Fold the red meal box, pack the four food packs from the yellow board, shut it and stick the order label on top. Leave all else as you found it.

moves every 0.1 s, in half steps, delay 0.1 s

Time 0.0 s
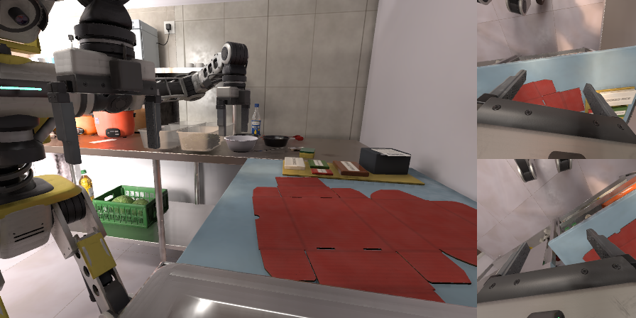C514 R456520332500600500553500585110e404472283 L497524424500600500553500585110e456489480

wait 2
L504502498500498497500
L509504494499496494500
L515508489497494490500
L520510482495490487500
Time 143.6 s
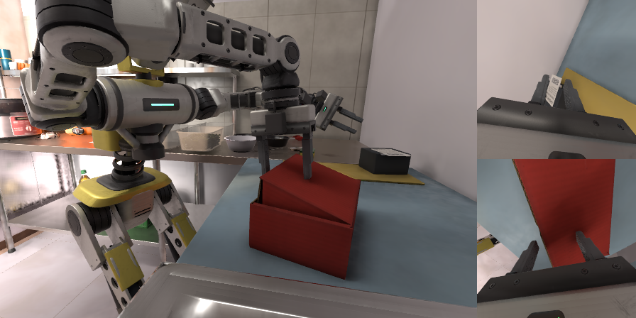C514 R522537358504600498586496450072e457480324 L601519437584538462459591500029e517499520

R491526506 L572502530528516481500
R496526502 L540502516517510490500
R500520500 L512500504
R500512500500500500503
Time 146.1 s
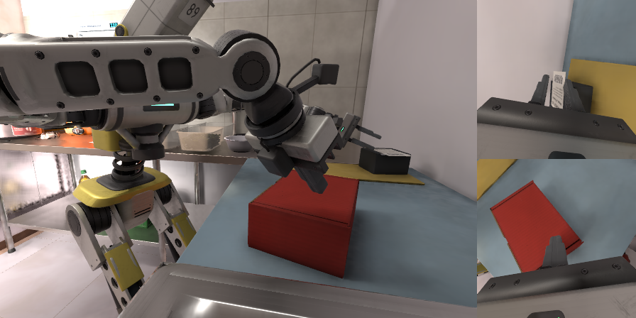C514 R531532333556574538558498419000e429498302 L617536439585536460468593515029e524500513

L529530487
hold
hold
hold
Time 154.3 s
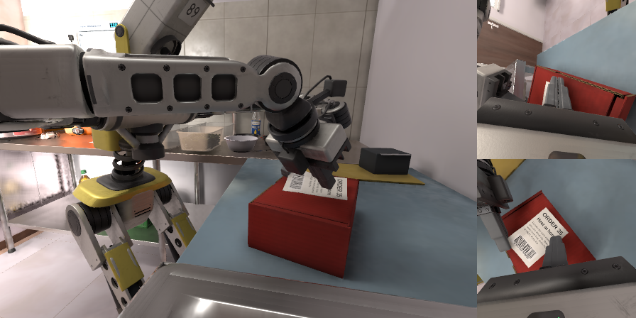C514 R540536346555574538559498419000e440498306 L525538368434553447525582551000e541499466

hold
R517508517
R531518532e533502519
R530524534e529502518
R520522524e524502515
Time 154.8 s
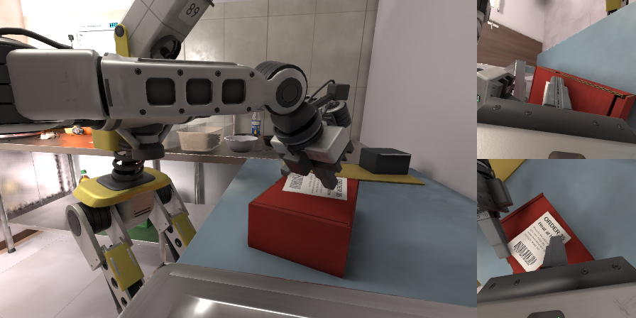C514 R543538350555574538559498419000e443498309 L525538368434553447525582551000e541499466

R511518513
R502512504 L500498500500500500512
L500498500
L502494501
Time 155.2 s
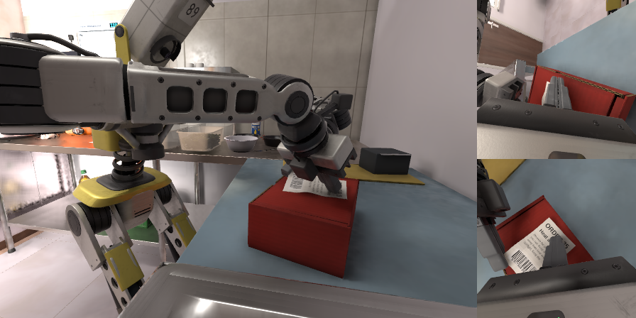C514 R546540353556573538559497419000e446499310 L525538368434553447525582551012e541499466

L509488509
L522480518500500500505
L548464537
L570448553500500500513
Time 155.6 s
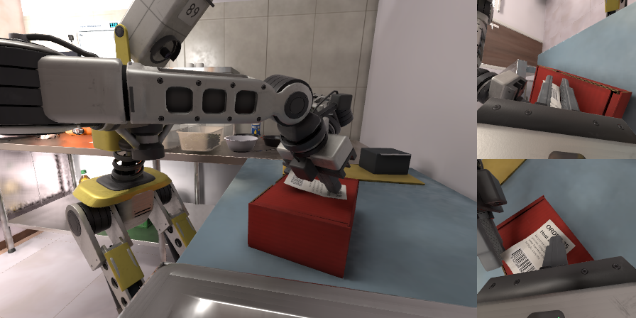C514 R546540353556573538559497419000e446499310 L527535370434553447525582551017e541498468

L582442561e497478522
R499508502500500500510 L577448560e496478517
R499492502 L548468537
R493476507500498503514 L516490512
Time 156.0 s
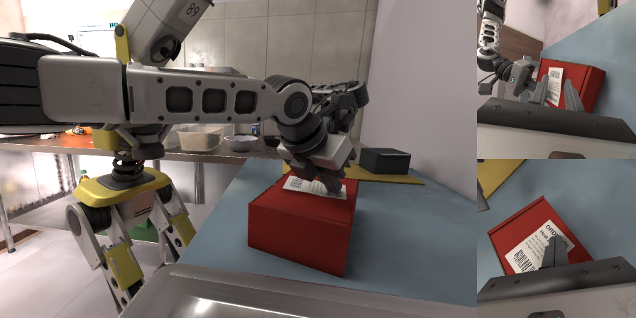C514 R546540353557573538559497419010e446499310 L545523384434553446525583551030e540494473

R470470521
R448482532500500500504
R451498531
R465510524
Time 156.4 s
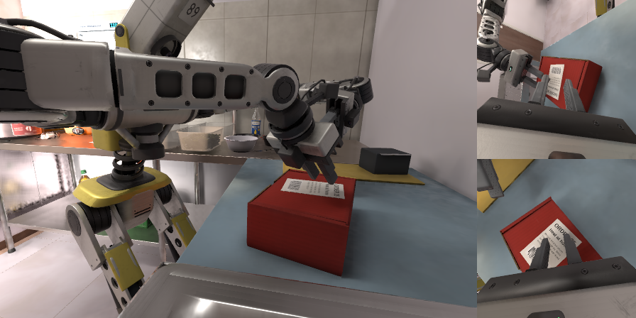C514 R538536358556573538559497419028e441495307 L545522384434553447525582551030e540494473

R481522513
R494526505
R499526502
R500518500
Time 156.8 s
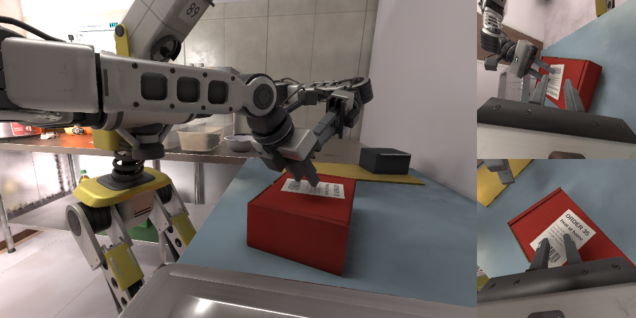C514 R535540360556573538559497419028e440496307 L545522384434553447525582551030e540494473

R500512500
hold
hold
hold
R484472488499500502506
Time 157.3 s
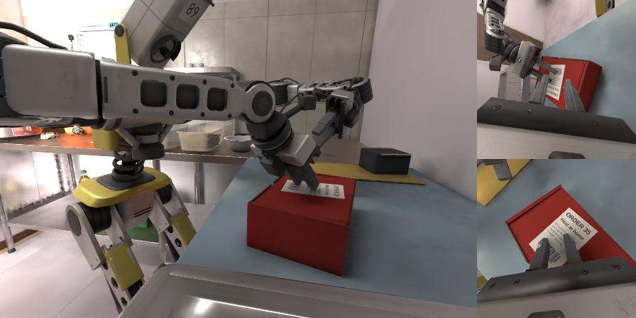C514 R535541360557573539559497419028e440497306 L545522384434553447525582551030e540494473

R465438477499500502516
R439432461500500500500
R418456449499500502509
R410470443
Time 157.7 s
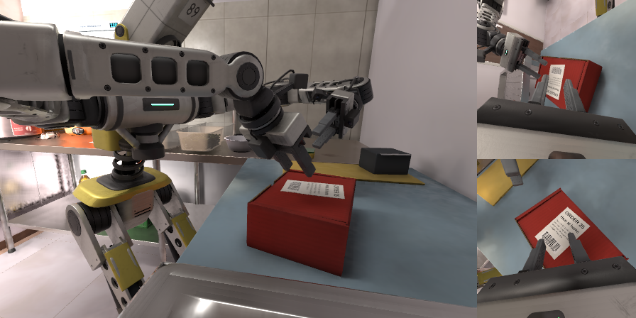C514 R525530354556573538559497419053e426493301 L545522384434553447525582551030e540494473

R412472444500498500507e399500480
R420476450e408500488
R435480461
R462488478
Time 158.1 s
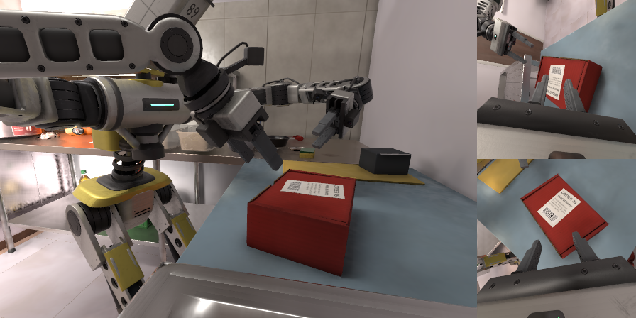C514 R507525343556573538559497419060e406493298 L545522384434553447525582551030e540494473

hold
hold
hold
hold
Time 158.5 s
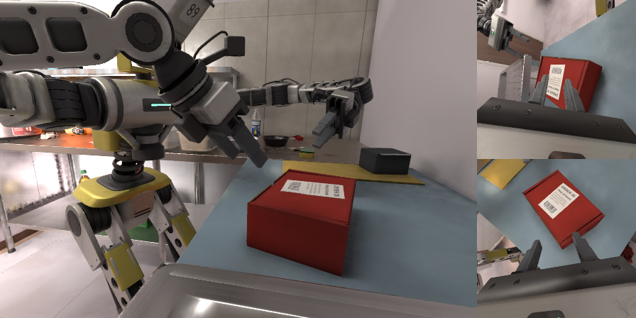C514 R504523341556574538559497420060e405494298 L545522384434553447525582551030e540494473

hold
hold
hold
hold
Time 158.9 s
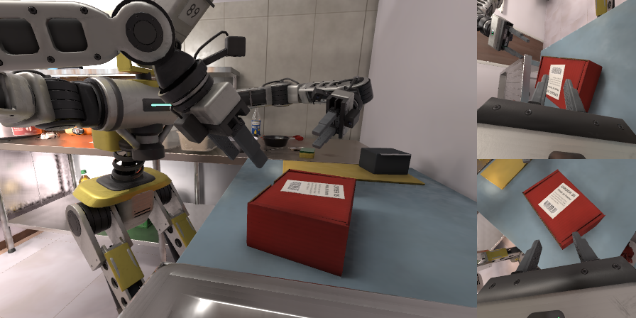C514 R504524341556574539559497420060e405494298 L545522384434553447525582551030e540494473

hold
hold
hold
hold
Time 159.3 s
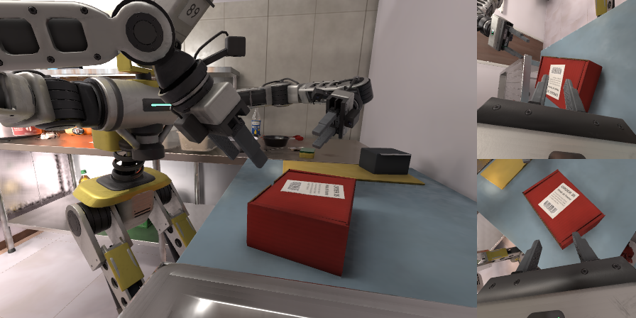C514 R504524341556574539559497420060e405494298 L545522384434553447525582551030e540494473

done
